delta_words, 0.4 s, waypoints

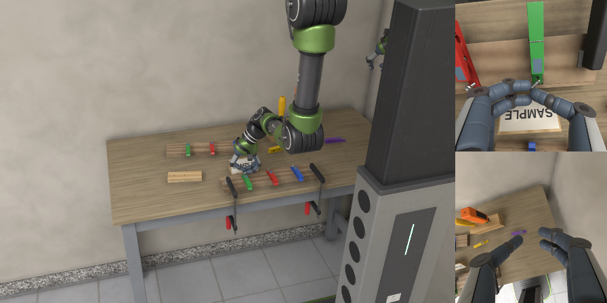R 572 677 1676, -8 87 49, 100 6 6, 25, tips 0 -22 145, 12 20 146, -12 21 146. L 59 1010 1450, 0 100 0, -100 0 -9, 0, tips 0 7 128, 12 -9 131, -12 -5 129. Base. Camera 1038, 0 53 85, 100 1 0

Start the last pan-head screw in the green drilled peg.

R right 0 open 1t500500500i500499500m500500500 L up 14 tipaway 0t500499499i500504498m500500500 B500500500
